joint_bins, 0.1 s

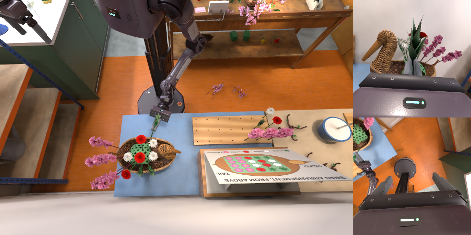R joints -17 146 48 112 -79 54 151, 401 -192 536, 0 -1 -100, 0 -100 1, 110. L joints -26 16 -17 91 35 32 32, 462 265 151, 98 10 18, 6 -98 19, 3. Torso joints 920. Base. Camera 659 493 960, -34 -16 -92, -39 92 -2

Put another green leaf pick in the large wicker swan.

128 128 128 128 128 128 128 255 133 129 129 127 126 124 128 1 128 128 128 128
